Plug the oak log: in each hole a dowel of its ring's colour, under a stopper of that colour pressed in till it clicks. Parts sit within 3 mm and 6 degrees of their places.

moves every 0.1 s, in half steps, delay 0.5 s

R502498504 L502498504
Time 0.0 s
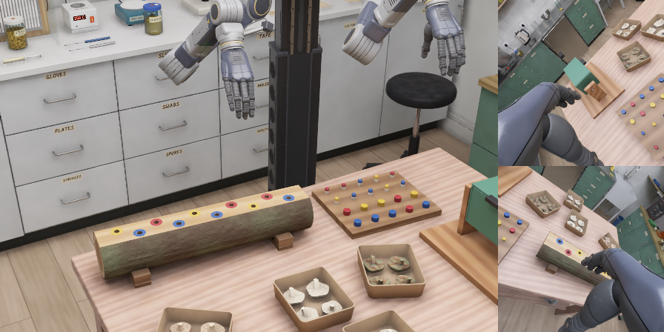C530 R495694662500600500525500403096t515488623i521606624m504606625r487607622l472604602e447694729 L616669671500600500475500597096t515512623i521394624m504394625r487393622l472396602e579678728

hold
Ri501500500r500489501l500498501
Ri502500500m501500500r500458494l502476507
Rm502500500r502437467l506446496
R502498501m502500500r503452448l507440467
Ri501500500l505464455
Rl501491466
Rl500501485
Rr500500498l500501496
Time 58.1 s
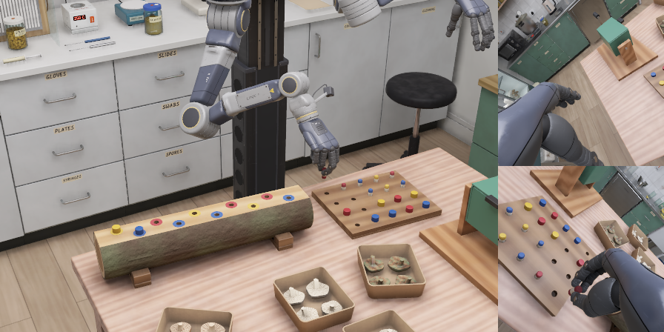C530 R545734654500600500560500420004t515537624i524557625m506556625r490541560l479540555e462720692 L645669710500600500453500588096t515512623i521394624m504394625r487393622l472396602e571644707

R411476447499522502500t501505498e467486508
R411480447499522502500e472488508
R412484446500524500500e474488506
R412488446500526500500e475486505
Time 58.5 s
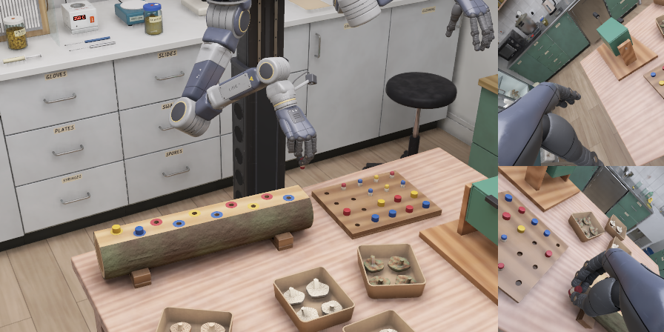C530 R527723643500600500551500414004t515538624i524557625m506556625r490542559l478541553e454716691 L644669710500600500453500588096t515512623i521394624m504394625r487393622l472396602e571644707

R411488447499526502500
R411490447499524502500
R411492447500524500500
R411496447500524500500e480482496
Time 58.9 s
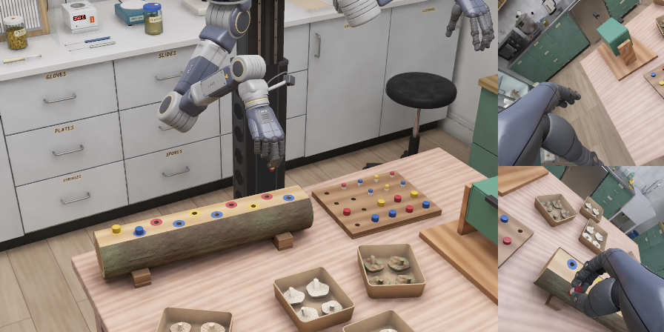C530 R507719630500600500535500406004t515537624i524557625m506556625r490542558l479541553e447713693 L644669710500600500453500588096t515512623i521394624m504394625r487393622l472396602e571644707

R411496447499524502500e478478495
R411496447499522502500e482478493
R412496446499518502500e485478490
R411498447499514502500e486476488
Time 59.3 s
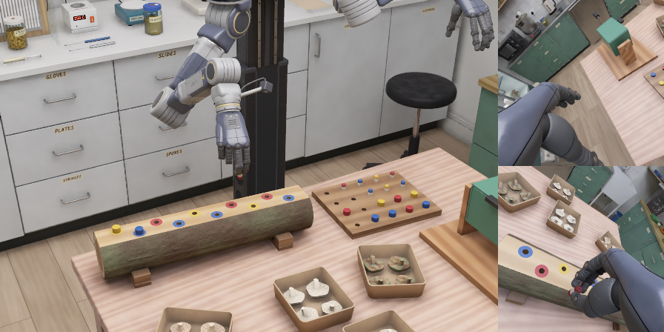C530 R487717618500600500516500401004t515537624i524557625m506556625r490542558l479541553e443710694 L644669710500600500453500588096t515512623i521394624m504394625r487393622l472396602e571644707

R412498449497512500500e488474487
R418498451498510499500
R427496459500506500500
R447496470499504502500
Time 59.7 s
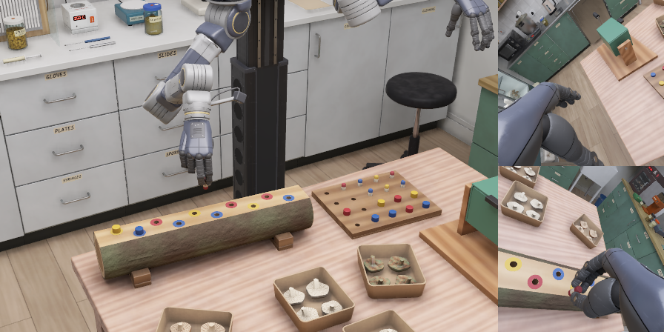C530 R467717605500600501500501400004t515537624i524557625m506556625r490542558l479541553e439705692 L644669710500600500453500588096t515512623i521394624m504394625r487393622l472396602e571644707

R467498480
R484500491
R497500500
R502500504
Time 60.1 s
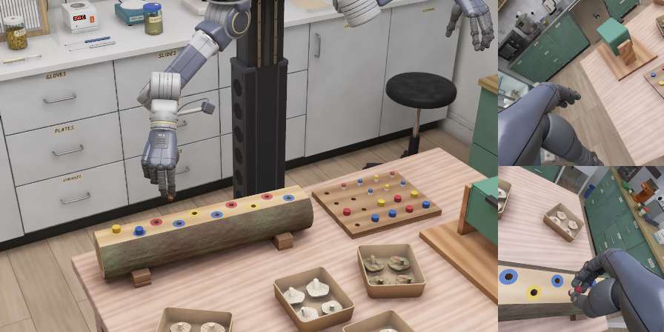C530 R449717594501600501493501400004t515537624i524557625m506556625r490542558l479541553e436699689 L644669710500600500453500588096t515512623i521394624m504394625r487393622l472396602e571644707

R502500504
R500500503
hold
hold
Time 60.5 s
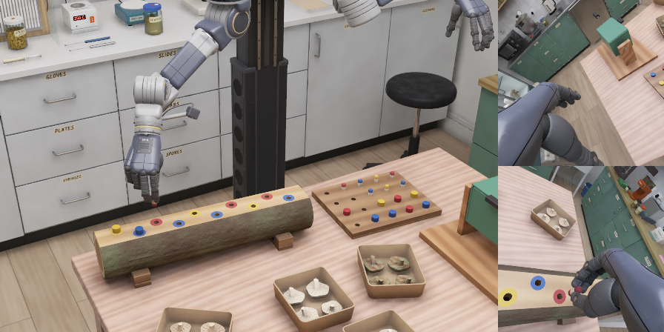C530 R444717591500600500492500400004t515537624i524557625m506556625r490542558l479541553e436698687 L644669710500600500453500588096t515512623i521394624m504394625r487393622l472396602e571644707

hold
hold
hold
R503496505
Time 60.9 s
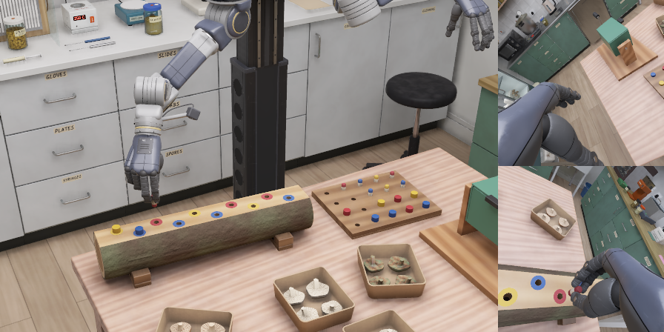C530 R444717591500600500492500400004t515537624i524557625m506556625r490542558l479541553e436698687 L644669710500600500453500588096t515512623i521394624m504394625r487393622l472396602e571644707

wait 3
R502518501
R501536498
R500540500
R500534503
R502526504e499508507
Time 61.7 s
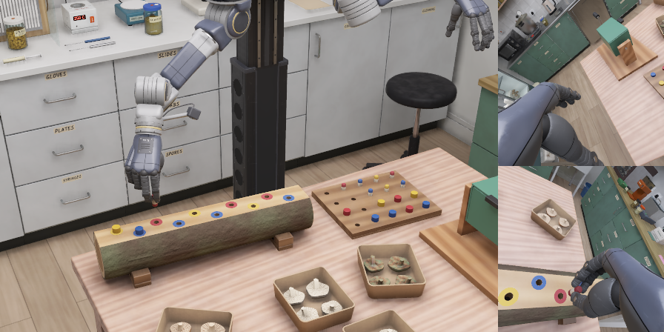C530 R444717591500600500492500400004t515537624i524557625m506556625r490542558l479541553e436698688 L644669710500600500453500588096t515512623i521394624m504394625r487393622l472396602e571644707

R500518503
R500514503
R502512504t500505499
hold
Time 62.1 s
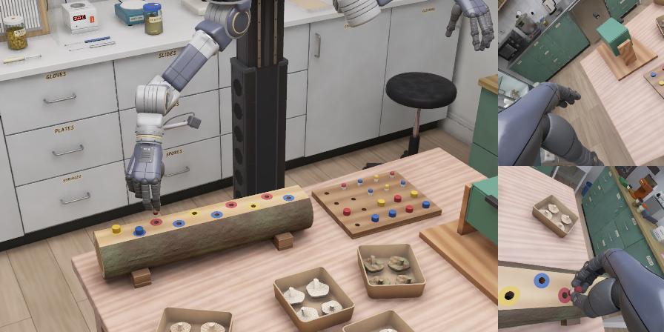C530 R444725590500600500492500400004t515537624i524557625m506556625r490542558l479541553e438702689 L644669710500600500453500588096t515512623i521394624m504394625r487393622l472396602e571644707

R500500503
hold
hold
R500502503
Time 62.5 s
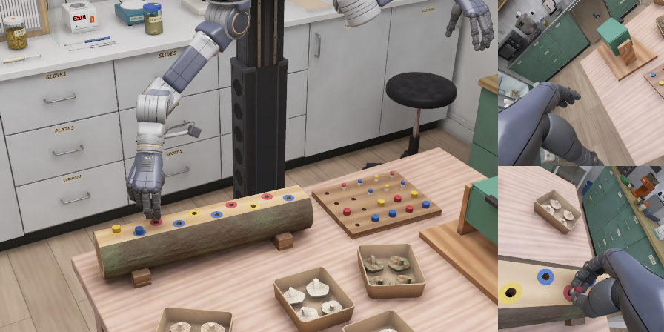C530 R444729591500600500492500400004t515537624i524557625m506556625r490542558l479541553e438703690 L644669710500600500453500588096t515512623i521394624m504394625r487393622l472396602e571644707

R500508503t500504499i500498499m500498499
R502508501t500501500i500499500m500499500
R502504501t500499500i500501500m500501500
R502498504t500498500i500502500m500502500
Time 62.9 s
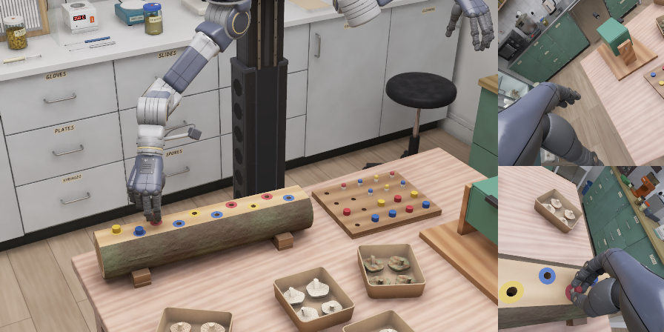C530 R444730591500600500492500400004t515537624i523557625m506556625r490542558l479541553e438703691 L644669710500600500453500588096t515512623i521394624m504394625r487393622l472396602e571644707

R502490504t500497500i500504500m500504500
R503474505
R512460508t500497500i500503500m500504500r500500502l500500502
R541460517500498500500t500495500i500505500m500506500l500499504
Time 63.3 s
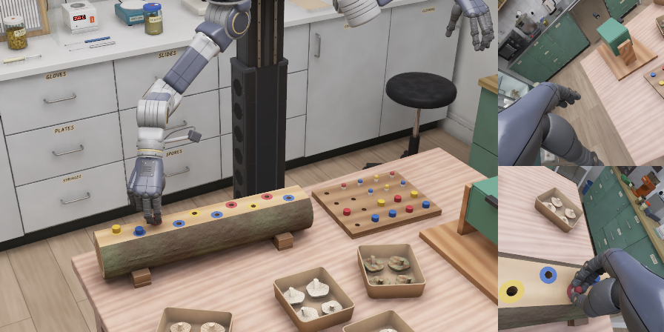C530 R444732590500600500492500400006t515536625i524557625m506556625r490542558l479541553e438704691 L644669710500600500453500588096t515512623i521394624m504394625r487393622l472396602e571644707

R573468528500496500500r500497504
R593482535500492500500t500497500r500498504l500500503e513512500
R601492536500490500500r500499505l500500502e516514500
R602498538500486500500t500499500e521516497
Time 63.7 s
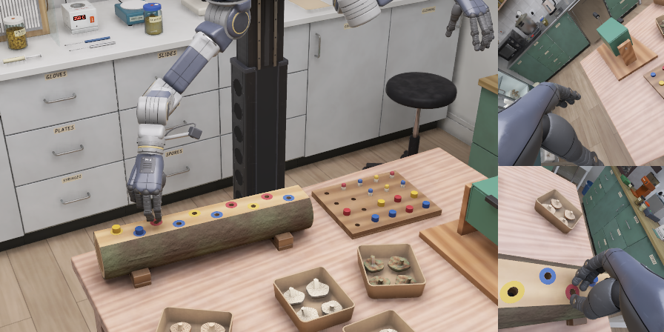C530 R445727591500600500492500400013t515533625i524561625m506560625r490542558l479541553e438703690 L644669710500600500453500588096t515512623i521394624m504394625r488393622l472396602e571644707

R604498539500484500500l500500501e521516494
R604498539501480498500r500500501e522512493
R604500539501478498500l501499501e525510490
R604502539500478500500e525508487
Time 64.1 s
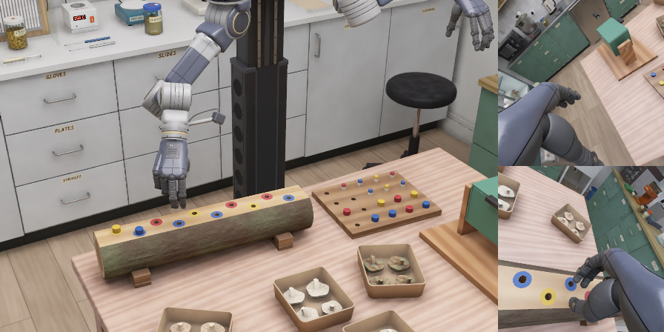C530 R464723597500600500497500400022t515529624i524565625m506565625r490540564l478540557e440706690 L644669710500600500453500588096t515512623i521394624m504394625r487393622l472396602e571644707

R602502540500476500500e526506485
R602502538500476500500l500500501e528504482
R602506538500476500500e531502479
R601508539501474498500e533502480
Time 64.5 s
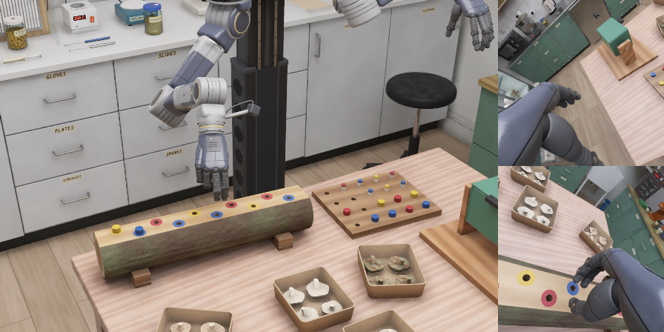C530 R487723605500600500511500401022t515528624i524565625m506565625r490540566l478540559e445709689 L644669710500600500453500588096t515512623i521394624m504394625r487393622l472396602e571644707

R601508539501474498500e535500477
R602512538500476500500e538500477
R602514538500478500500e542500478
R599520538500482500500e544500480
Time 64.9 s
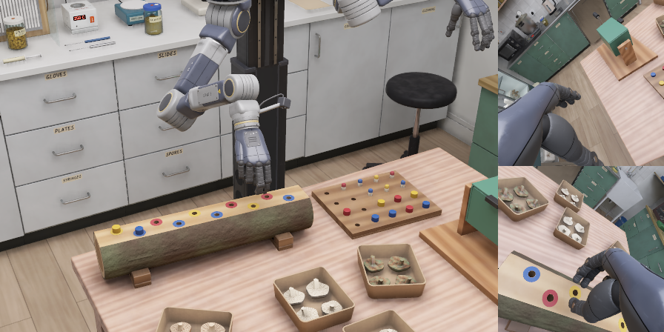C530 R510724614499600500529500404022t515528624i524565625m506565625r490540566l479539560e451710686 L644669710500600500453500588096t515512623i521394624m504394625r487393622l472396602e571644707

R598526537498484499500e547500482
R596532535498484499500e549504486
R589542534500488500500e549506492
R573554528500492500500e543510500
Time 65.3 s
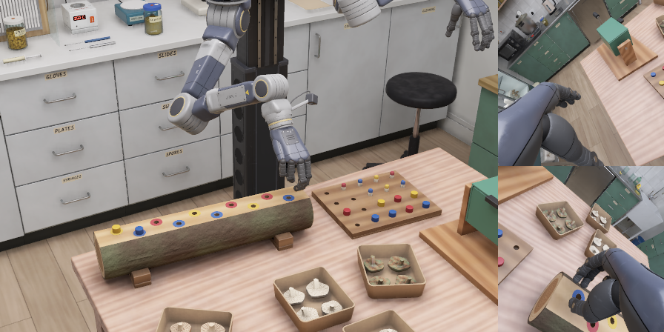C530 R533727622500600500547500412022t515528624i524565625m506565625r490540566l478539560e460710681 L644669710500600500453500588096t515512623i521394624m504394625r487393622l472396602e571644707

R556560521e530514508
R531554513500498497500
R510538506
R499520504
